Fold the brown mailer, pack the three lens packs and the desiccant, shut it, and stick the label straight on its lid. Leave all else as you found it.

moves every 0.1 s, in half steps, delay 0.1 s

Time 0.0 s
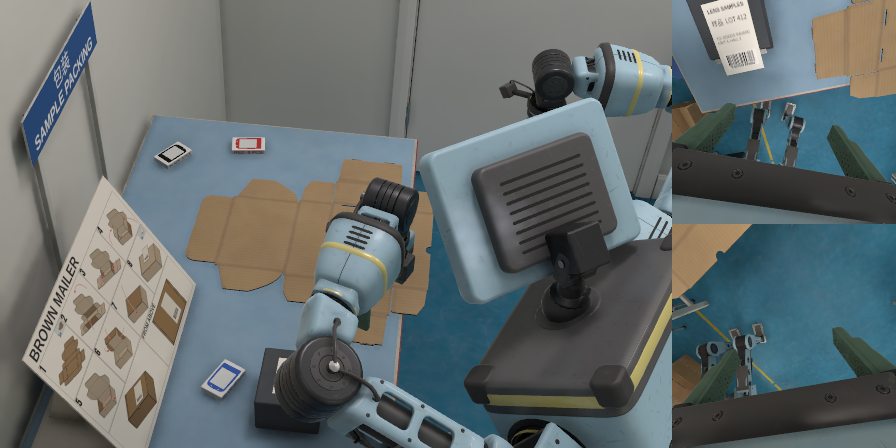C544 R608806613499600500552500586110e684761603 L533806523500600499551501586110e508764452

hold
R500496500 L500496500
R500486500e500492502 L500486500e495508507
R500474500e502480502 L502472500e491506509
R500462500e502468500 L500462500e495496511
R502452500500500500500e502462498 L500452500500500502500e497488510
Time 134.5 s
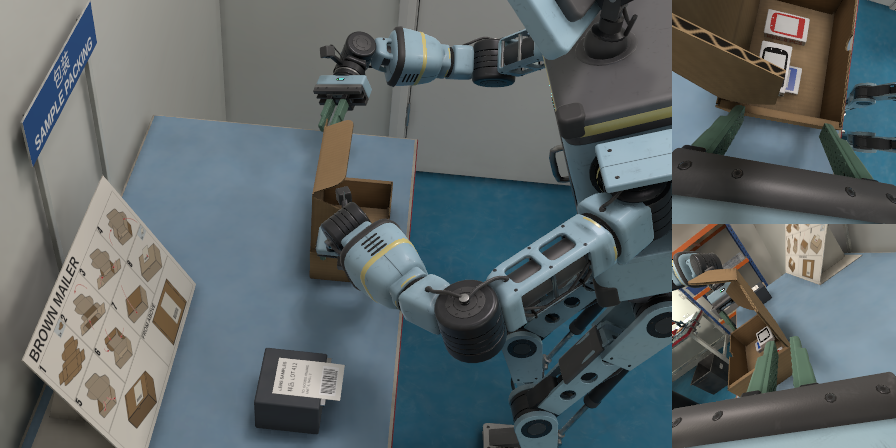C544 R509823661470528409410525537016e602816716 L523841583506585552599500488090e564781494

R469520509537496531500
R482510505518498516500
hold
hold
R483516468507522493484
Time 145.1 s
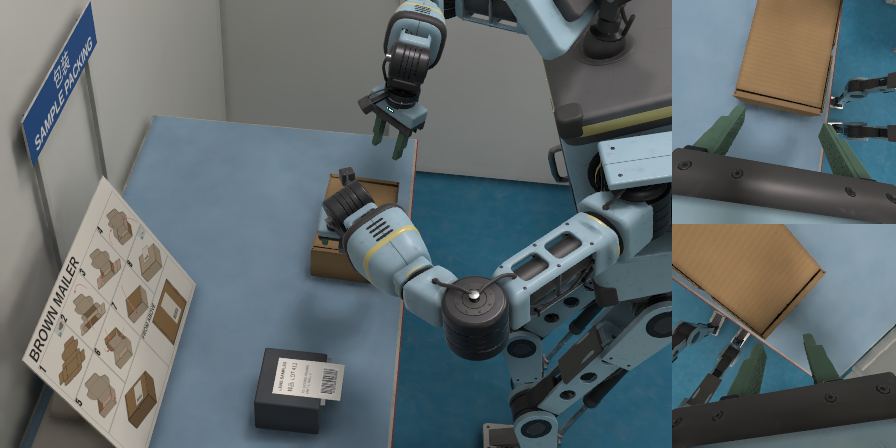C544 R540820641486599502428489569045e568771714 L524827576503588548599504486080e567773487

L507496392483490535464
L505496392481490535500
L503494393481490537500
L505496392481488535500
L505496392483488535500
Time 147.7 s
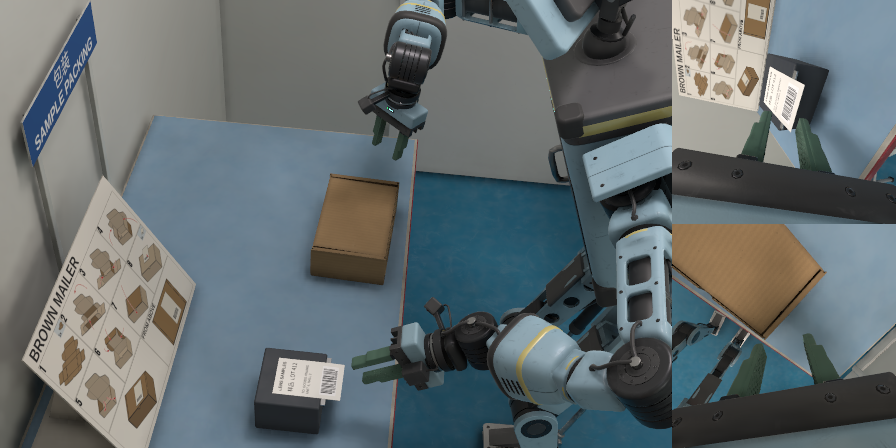C544 R540820641486599502428489568045e568771714 L526832508412547509547588495030e620766455

L488532502503500532500
L478522503503502520500e467526511
L466510505
L458504504
L464510503
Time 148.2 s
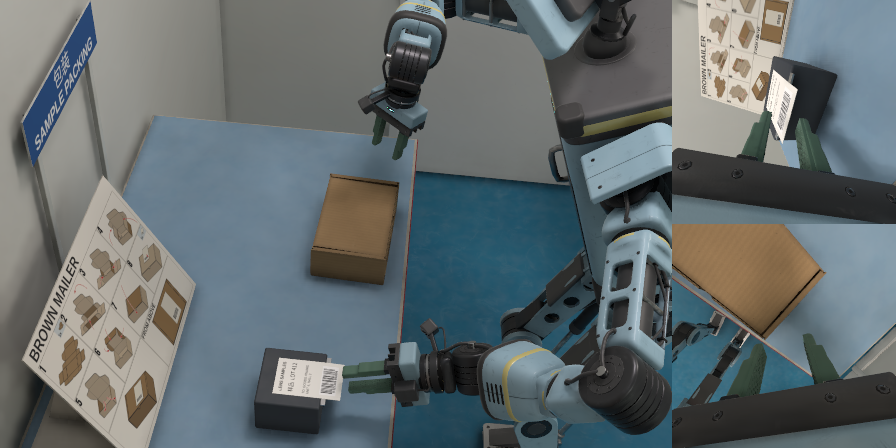C544 R540820641486599502428488568045e568771714 L520838509405531510531595497030e613773457

L478504501
R500500500 L494500501
hold
hold
L500500500500500500470
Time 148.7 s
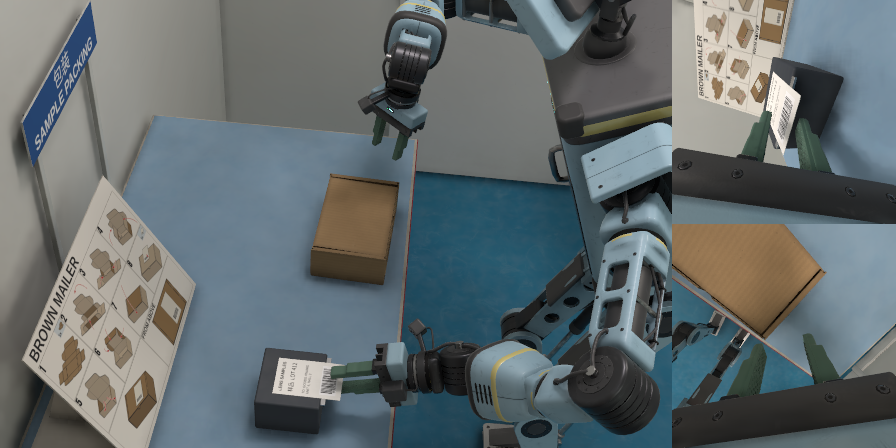C544 R540820641486599502428489568045e568771714 L516839509406531510531595497030e610775459

hold
hold
hold
L502504500
L504492499
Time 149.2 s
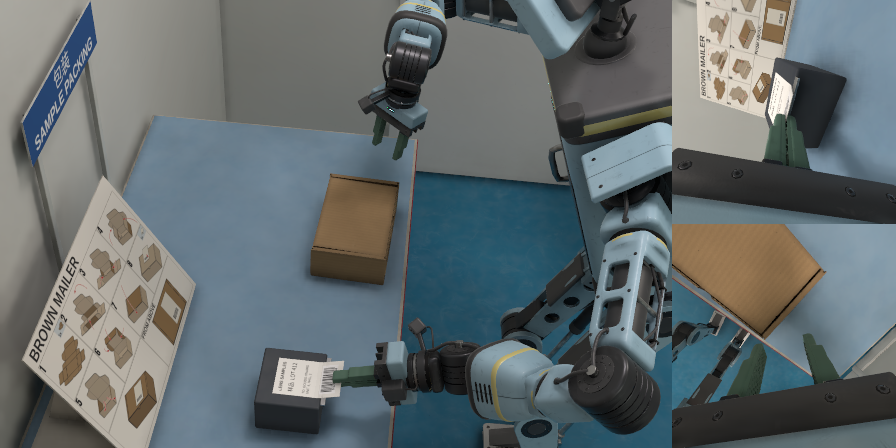C544 R540820641486599502428489568045e568771714 L516838509405530510530595497000e610775459

L506478499
L508464499
L508456501
L506450499
L504452499
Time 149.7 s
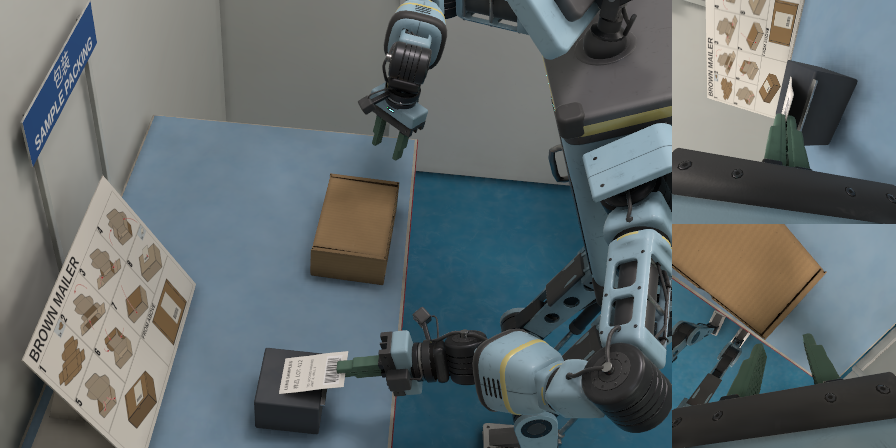C544 R540820641486599502428489568045e568771714 L518830509406531510531595497000e613771457

L502470500
hold
L500500500
hold
R496500503500506500485 L499500508
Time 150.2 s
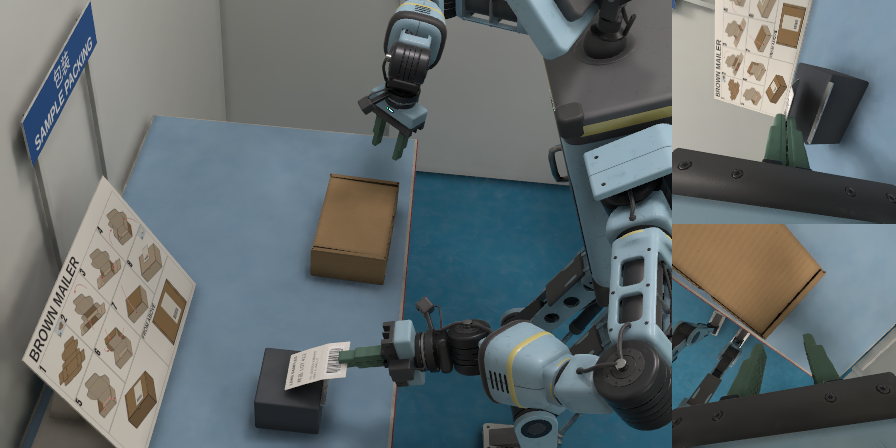C544 R540820641486599502428489568045e568771714 L518825509406531510531595497000e616768456

R485502508498524498500 L496500539
R474504514496542499500 L492500572500500502500
R466504517494550499500e503500504 L490500586
R466504519494552499500e503498504 L490500586500502502500e433532526
R468504519494552499500 L490500586
